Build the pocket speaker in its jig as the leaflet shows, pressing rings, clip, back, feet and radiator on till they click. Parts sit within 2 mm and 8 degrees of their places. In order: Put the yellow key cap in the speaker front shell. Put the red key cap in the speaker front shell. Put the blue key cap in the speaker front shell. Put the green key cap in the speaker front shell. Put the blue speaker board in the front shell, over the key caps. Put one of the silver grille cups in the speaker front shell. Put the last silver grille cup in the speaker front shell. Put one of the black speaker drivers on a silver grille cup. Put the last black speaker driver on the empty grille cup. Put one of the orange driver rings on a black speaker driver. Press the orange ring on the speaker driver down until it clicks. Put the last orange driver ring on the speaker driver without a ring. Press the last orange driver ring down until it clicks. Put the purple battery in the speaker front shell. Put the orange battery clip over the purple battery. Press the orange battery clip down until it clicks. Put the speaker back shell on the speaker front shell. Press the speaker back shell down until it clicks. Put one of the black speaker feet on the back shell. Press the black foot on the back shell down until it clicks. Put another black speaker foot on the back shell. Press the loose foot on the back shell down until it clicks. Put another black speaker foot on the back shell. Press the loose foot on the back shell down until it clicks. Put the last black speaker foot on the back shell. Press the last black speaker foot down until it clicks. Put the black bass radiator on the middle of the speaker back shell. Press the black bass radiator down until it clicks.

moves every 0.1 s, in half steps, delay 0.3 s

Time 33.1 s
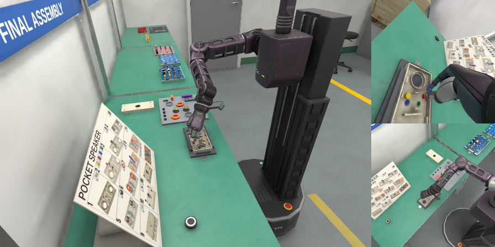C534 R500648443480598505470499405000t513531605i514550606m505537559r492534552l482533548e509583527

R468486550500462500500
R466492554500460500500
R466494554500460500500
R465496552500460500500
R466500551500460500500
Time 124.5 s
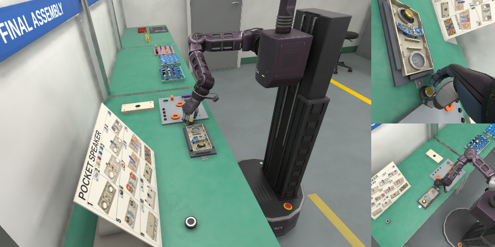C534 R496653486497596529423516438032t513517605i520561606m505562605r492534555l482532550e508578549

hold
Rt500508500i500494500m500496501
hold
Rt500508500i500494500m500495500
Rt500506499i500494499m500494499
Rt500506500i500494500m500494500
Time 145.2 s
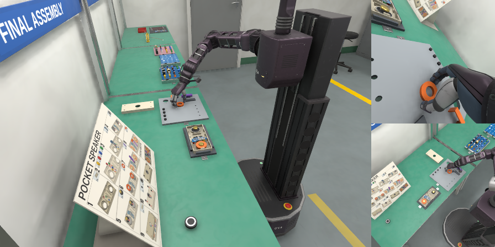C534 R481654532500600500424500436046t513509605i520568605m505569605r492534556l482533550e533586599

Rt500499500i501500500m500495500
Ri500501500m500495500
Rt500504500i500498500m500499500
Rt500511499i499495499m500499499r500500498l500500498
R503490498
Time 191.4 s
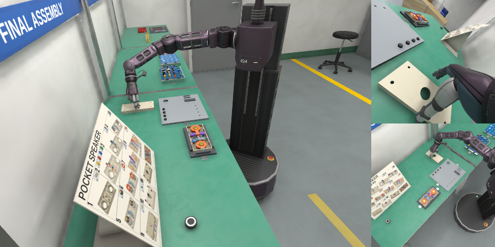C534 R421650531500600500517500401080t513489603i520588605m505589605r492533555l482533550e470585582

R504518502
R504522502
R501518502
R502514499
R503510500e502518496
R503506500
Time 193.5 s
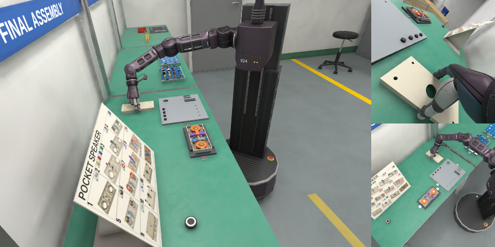C534 R421656531500600500517500401079t513494604i520585606m505585605r492533555l482533550e470589580

Rt500510502i500499500m500499500
Rt500517502i500497501m500496500r500500498l500500498
Rt500521502i500495501m500492500l501500498
Rt500519502i500494501r500500497
R504488499501502502500t500516502i500492502m500490501l501500498
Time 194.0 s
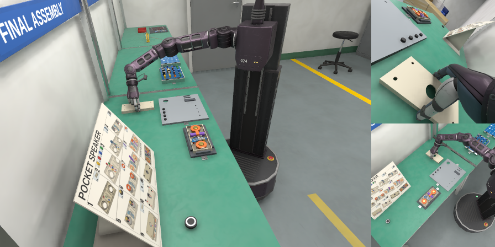C534 R421656531500600500517500401077t513494604i520585606m505583605r492533555l482533549e470589580

R504472499501506502500r500500498
R513450490498516501500r500500498l500500498
R527434476498526501500
R547434459500534500500i499494502m500491500r500500498l500500498
R563450444500536500500
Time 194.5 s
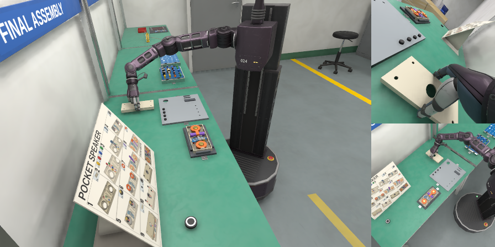C534 R422651530500600501512501401076t513495604i520585606m505583606r492533551l483533546e471586585

R572468432499538498500r500501498l500501498
R576484429499538498500
R576492429499538498500
R578496427499538498500
R577498426499540498500t501517502r500501499l500501499
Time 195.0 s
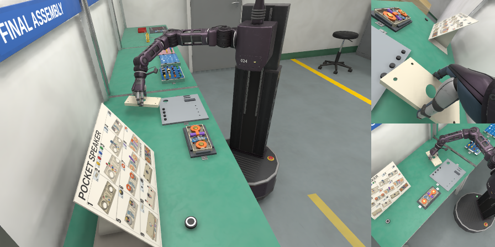C534 R436640517500600501481501402076t513495604i520584606m505583606r492534549l482534544e472580594

R575498427498540501500
R575498427498540501500
R576498429500538500500e491500423
R576500429499538498500r499501499e495498411
R575498427499538498500e501502403
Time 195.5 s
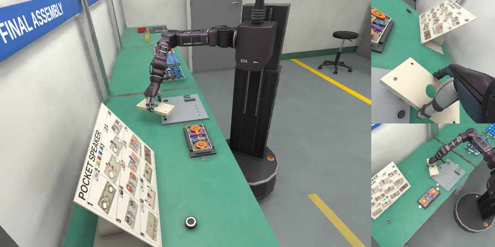C534 R455640498500600500450500413076t513495604i520584606m505583606r492535548l482535543e470580584

R575498427500540500500e508508393
R576498429500540500500e516506389
R578500430500538500500e527492381
R576498429500538500500e538472375
R576498429500538500500
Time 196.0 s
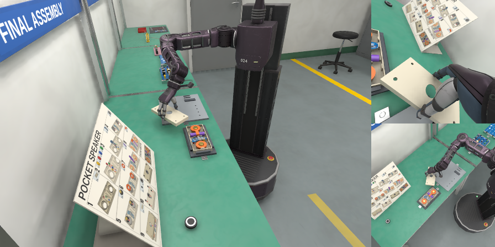C534 R474640480500600500424500435076t513495604i520584606m505583606r491536547l482535543e471581559

R576498429498538501500
R576502431500538500500e581446379
R574506433500536500500e597444383
R565510440498534501500e594468405
R551520455498528501500e579494429
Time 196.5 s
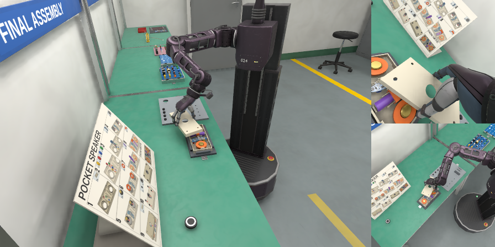C534 R493641462501600500407501463076t513495604i520584606m505583606r491536547l482535543e485573527

R530518474498518501500e551502458
R514510489
hold
hold
hold
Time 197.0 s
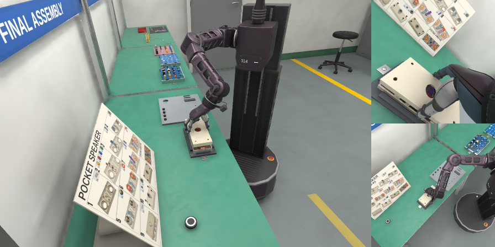C534 R503644452500600500401500483076t513495604i520584606m505583606r491536547l482535543e502570511

R501506504497500500500
R502512506493502498500
R500514507494502499500
R501512504496500501500
R503508500
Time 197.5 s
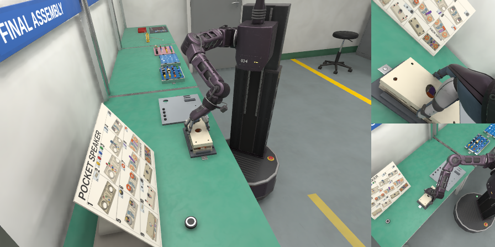C534 R503646452501600498401500483076t513495604i520584606m505583606r491536547l482535543e501570512

R503506500
R503504500
hold
hold
Rt499517502i500493502
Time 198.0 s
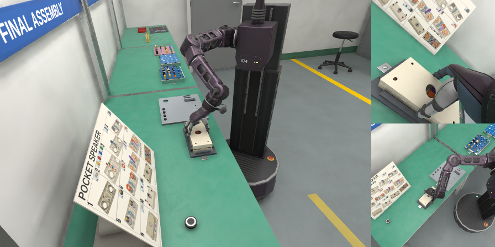C534 R503648452500600496401500483076t513495604i520584606m505583606r491536547l482535543e500572512

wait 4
R502500503
hold
hold
hold
Rt499508501i500497501m500496500
Rt500499500i500501500m500499500
Rt500498500i500502500m500502500
Rt500497499m500504500
Rt500498499m500504500
Rt500497499m500504500
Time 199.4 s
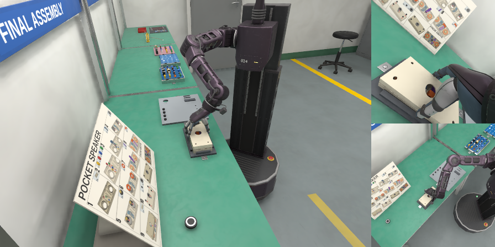C534 R503648452500600496401500483079t514493604i521585606m506584605r491536547l482535543e500572512

Rt499498500i500502500r500498502l501498502
Rr500498505l500499504
Ri500502499r500499504
Rl500500502
R501490502r500500502l500500501
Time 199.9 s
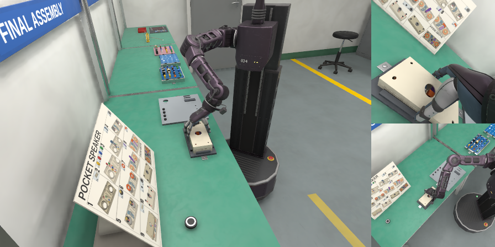C534 R503648453500600496401500483080t513489603i520588605m506589606r491534548l482534544e500572512

R503478500i500503499l500500501e501480502
R503476500r500500502l500500501e504476499
R503484500r500500502l501500501e504482499
Rl501500501
Rr500500502l500500501
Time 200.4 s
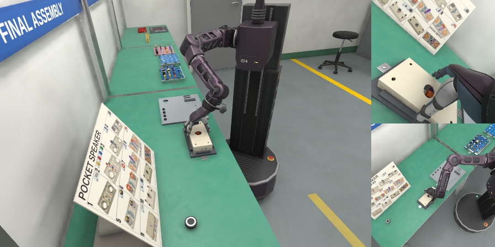C534 R503646453500600496401500483080t513490603i520587605m506589606r491534553l481533547e500569512

Rl500500501
Rt500509502i500494501m499495500l500499502
Rt500516502i500488501m499489500
Rt500514501m500489500
Ri500494499m500489500
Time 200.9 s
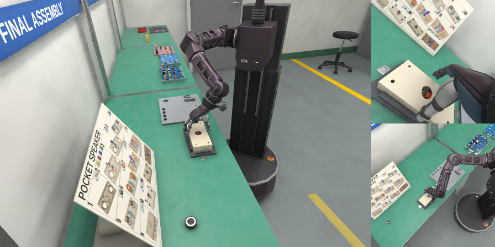C534 R503645452500600496401500483080t513491604i520586605m506588606r491534555l482533549e501568512

Rt500501499i500500499m500496500
Rt499501500i500498500m500496500
Rt500503500i499500500m500499500
Rt500509500i500497500m500496499r500500498l501501499
Rt500501500i500501500m500499500r501500500l501500500
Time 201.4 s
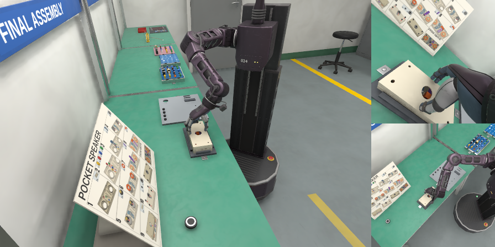C534 R503645452500600496401500483056t513505605i520575606m505574606r491534556l482532550e501568512

R502502503506500501500t500497500i500498500r500500501
R502506503510500500500m500501500r500500501
R504510502
R504510502503500500500
R504512502
R501516502
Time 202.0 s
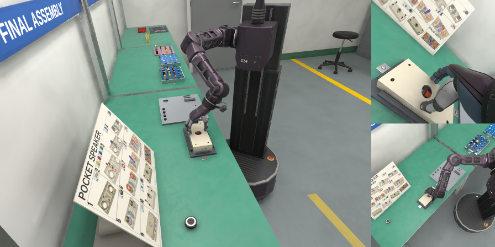C534 R503646453500600500401500483054t513506605i520573606m505573605r492534556l482532550e502569511

R501520502
R503524500
R504530502
R504532502i500500499
R502532503t500499500m500500501
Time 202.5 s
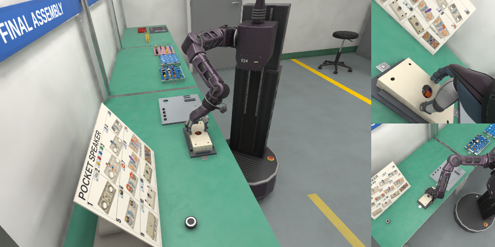C534 R503646453500600499401500483054t513506605i520573606m505573605r492534556l482532550e502570511

hold
hold
R504522502t499497500i500502501m500503502
R504510502i500503501
R504498502t499496500m500503502
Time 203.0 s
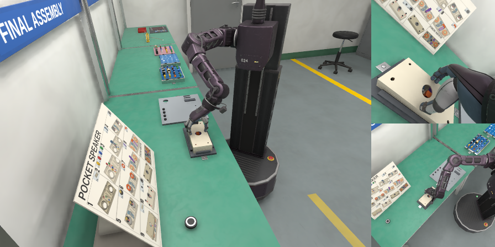C534 R503646453500600499401500484055t513506604i520573605m505573604r492534556l482532550e502571511

R501486502t499496500m500503502
R500486500t500499500
R501490502t500501500m500500499
hold
Ri500499500m500499499
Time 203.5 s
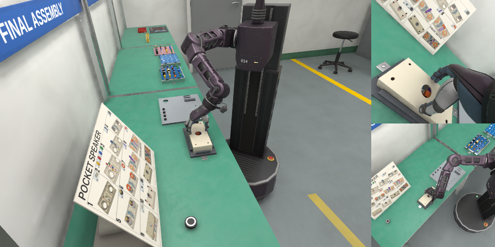C534 R503645453500600500401500483061t512502604i520576606m506577607r492534556l482532550e501569512

hold
Ri500501500m500499500
Rt500497500i498504500m499489497
Rt501492500i496509500m498471484
Rt500488499i494511498m499466469
Rt500490499i495509498m501475466
Rt500494499m501490477
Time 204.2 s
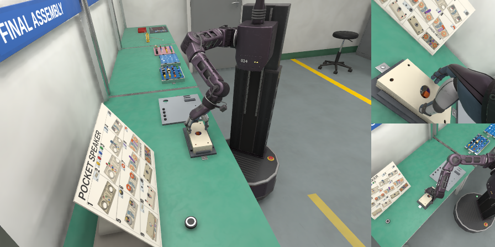C534 R503644453500600500401500483058t512500604i518580606m504561600r492534556l482532550e501569512

hold
Rm500499495
Rm500500496
R498496507500498500500t500508501i499491501e498486504
R488490517500494500500t500512497i500488497e491470512
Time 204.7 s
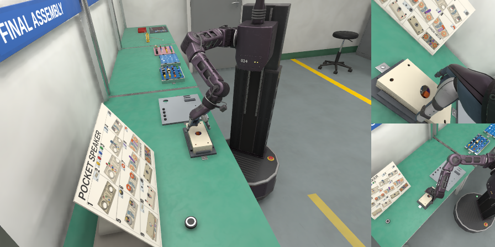C534 R503644453500600500401500483061t512489603i513589604m505536565r492534556l482532550e501569512

R470488533500488500500t500511494i500488492e474462528
R450490553500482500500t500512488i500488487e451464551
R437494569500478500500t500511489i500490490e429480572
R432496575500476500500t501512493i501490495
R429498575500474500500t501510497i501491499
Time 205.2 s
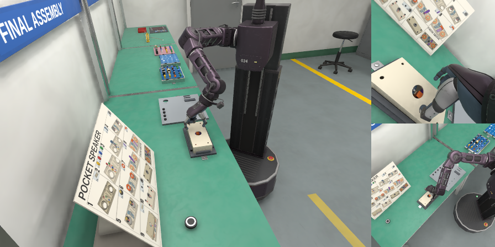C534 R497643459500600500403500476037t513505598i513572596m505537562r492534556l482532550e496562517

R429498575500474500500t501506499i501495500e428512606
R430500576500474500500i500496500e429532620
R430504576500474500500e436548633
R430510574500476500500i500498500e452556628
R434522571498476501500t500502500e467560621
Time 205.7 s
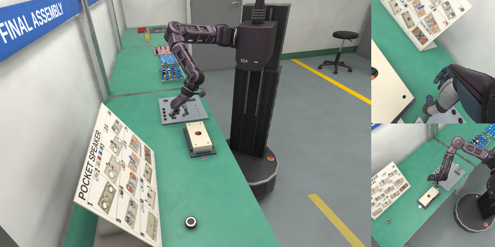C534 R479642478500600500411500455018t514518591i514560592m505537562r492534556l482532550e477563543

R447532559498478501500t500501499i501497499r500500499e482552595
R466538538500482500500t500502500i500499500r500500499e491538557
R483532518501490502500t500502499i500497499e498520524
R495518506501496502500t500501500i500501500r500500501
hold
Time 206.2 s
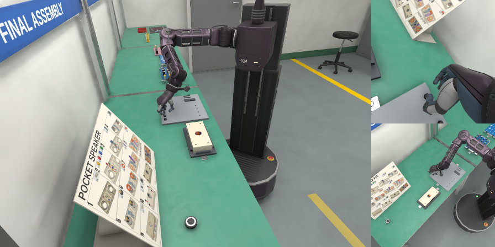C534 R464649494500600500422500438014t514520590i515557591m505537562r492534555l482532550e470576569

hold
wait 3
R502498496
hold
hold
hold
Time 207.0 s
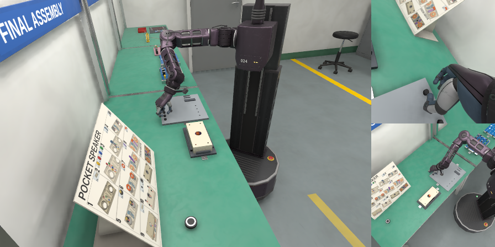C534 R463651495500600500423500436014t514521590i515558591m505537562r492534556l482532550e470577569

R501512502498500501500
R500522503496500501500
R500526503
R500524503498500501500
R501520502
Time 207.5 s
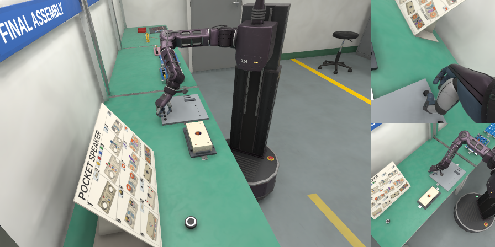C534 R463652494499600500423499436014t514521590i515558591m505537562r492534556l482532550e470578569

R500514500
R502508499
R503504500
hold
hold
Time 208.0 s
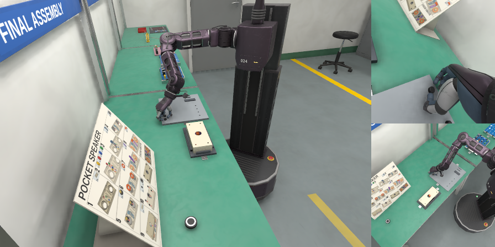C534 R462658495499600498423498436014t514521590i515558591m505537562r492534556l482532550e470581568

hold
Rt500504501i500496501
hold
Ri500495500
Rt501503500i501495500
Ri501495500
Rt500502500i500495500
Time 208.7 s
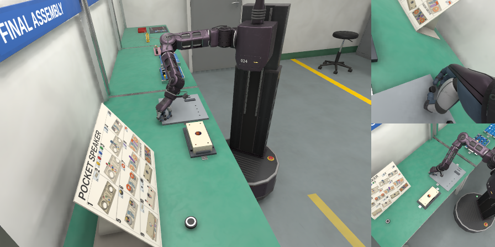C534 R462658495499600498423498436009t514524591i515555592m505536562r492534556l482532550e470581568

Rt500497500i500497500
Rt500500499i500498499r500500499l500501499
R502498499m500500498r500500497l500500498
R503484500t500504499i500498499m500500497
R503464498r500500497l500500498
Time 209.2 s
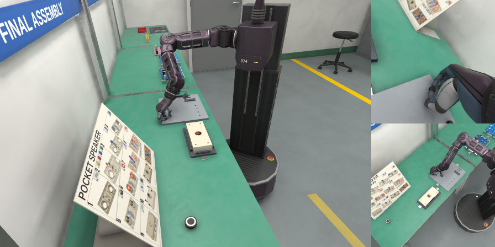C534 R462658495499600498423498436006t514525591i515549592m505536562r492534556l482532550e470581568

R511440484500498500500m500500498
R522428466i500497499m500500498r500501498e502464483
R538440441500496500500l500501499
R547460423
R554478413503496500500
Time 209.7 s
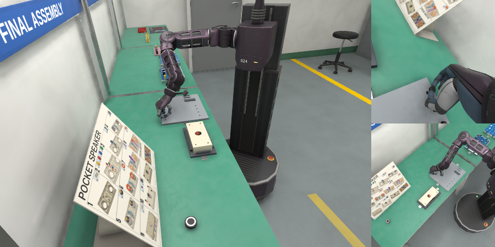C534 R463650493499600498423498436004t514526590i515549592m505537559r492534552l482533547e470576568

R557490411
R558496408500496500500e531494406
R556496409
R556498409500496500500
R557500411
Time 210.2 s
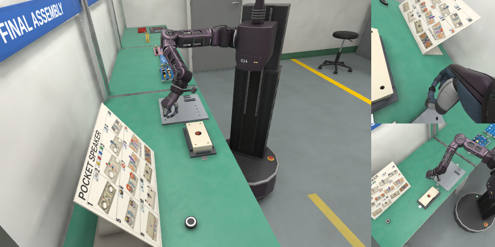C534 R476642472499600500425499434004t514526591i515549592m505536557r492535551l482534546e475573546

R557500411500496500500
R557500411e560510421
R556504412500496500500e567514420
R552512417e571520428
R540522437
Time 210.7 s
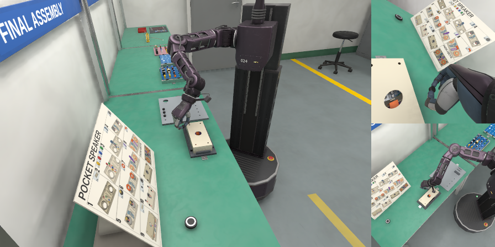C534 R489642449500600500427500432004t514526591i515549592m505536557r492535551l482534546e487575524

R527524459497498500500
R514518482
hold
hold
hold
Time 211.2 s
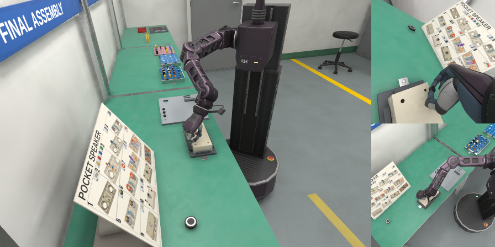C534 R499647433500600500428501430004t514526591i515549592m505536557r492535551l482534546e500581512

hold
hold
R501498502
hold
R501498502
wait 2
R501502502501500502500
R501508502
R501510502
R501508502
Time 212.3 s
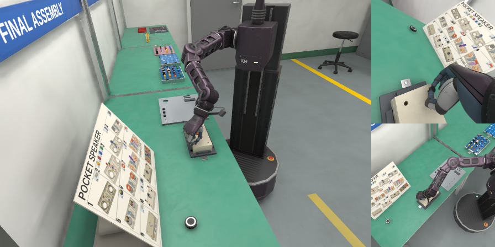C534 R499647433500600500429500430004t514526591i515549592m505536557r492535551l482534546e500581512

hold
R501502502
hold
R503500500
hold
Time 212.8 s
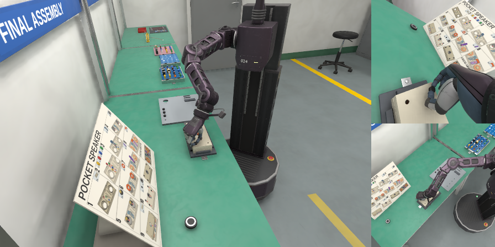C534 R499649433500600500429500430004t514526591i515549592m505536557r492535551l482534546e500582512

hold
Rt500502499i500498499
Rt500501500i500499500
Rt500499500i500501500
Rt500497500i500503500
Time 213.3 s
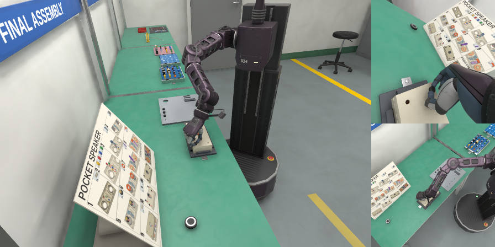C534 R499649433500600500429500430004t514526591i515549592m505536557r492535551l482534546e500582512

Rt500495501i500505500
Rt500493500i499509500m500500502r500500502l500500501
Rt500498500i499507500m500500503r500499502
Rm500500504r500499503l500500501
Ri500501500r500500502l500500501
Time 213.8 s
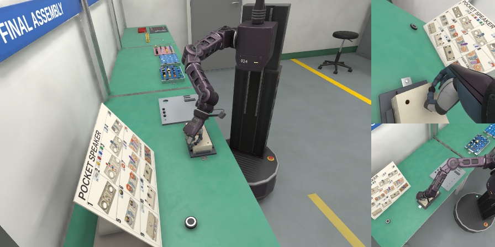C534 R499649433500600500429500430011t514521591i515553592m505536558r492535551l482534547e500582512

R501494502r500500502l500500501
R501488502m500500501l501499502
R504484502
R506484505l500500501
R514488512l500500501
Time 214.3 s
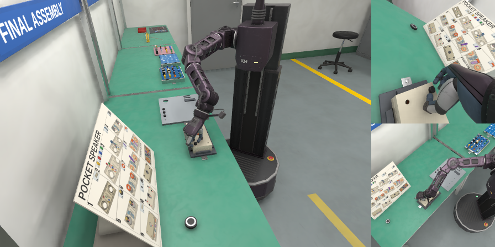C534 R499649433500600500429500430014t514520591i514559592m505536562r492534555l482534548e500582512

R520494520
R519498518
R514498515
R508502507
R504506502
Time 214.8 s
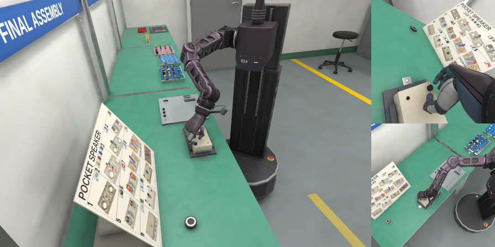C534 R501646435500600500429500430014t514520591i514559592m505536562r492534555l482533550e498580514

R503510500
R503510500
R504512502
R504516502
R504518502i499500501
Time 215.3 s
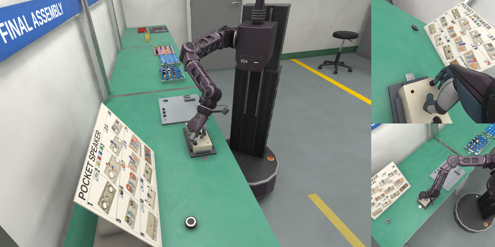C534 R502648436500600500429500430014t514520591i515558591m505536562r492534555l482533550e498580514

R504522502
R504526505
R504528505i499501504
R504532505
R506534505i499501506
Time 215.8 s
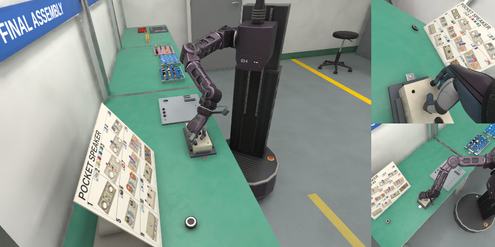C534 R502649436499600499428498430014t514521591i515557589m505536562r492534555l482533550e498582514

R506534505
hold
Ri498502507
Ri498502508
Ri498503508
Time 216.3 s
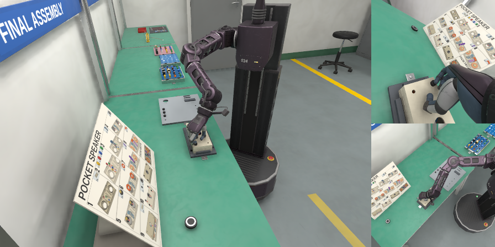C534 R502649436498600497428497430014t514521591i515558588m505536562r492534555l482533550e498582514

R505524506i498503508
R505506506i498503508e500490500
R495486516
R481464537
R463456564
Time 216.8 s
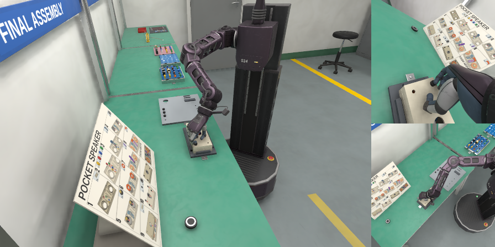C534 R503648436499600498429498430014t514521591i514558592m505536562r492534555l482533550e498581514

R451462583i501499497
R443482597i501498495e430476586
R442494598e437482592
R442498598i500499498e445484593
R442498598
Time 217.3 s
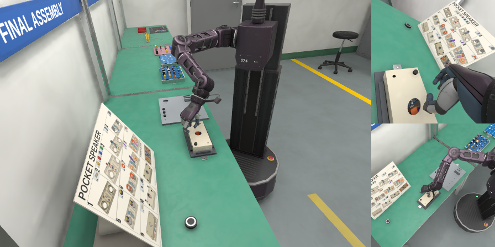C534 R493640453500600500429499430014t514520591i514559594m505536562r492534555l482533550e484573528

R440500599
R440500599
R442502598
R442504598e480504611
R442512595e489508604
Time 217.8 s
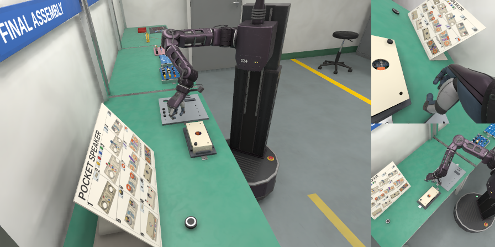C534 R477640477500600500429500430014t514521591i514558592m505536562r492534555l482533550e472572554

R445526590e496516599
R458540573
R474548545
R489542521
R498522507
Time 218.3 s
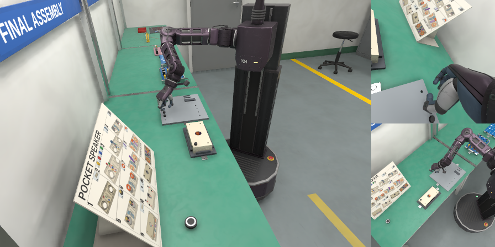C534 R463645500500600500429500430014t514521591i514558592m505536562r492534555l482533550e470575579

hold
hold
R500510500498500501500
R497522500497500502500
R497528500
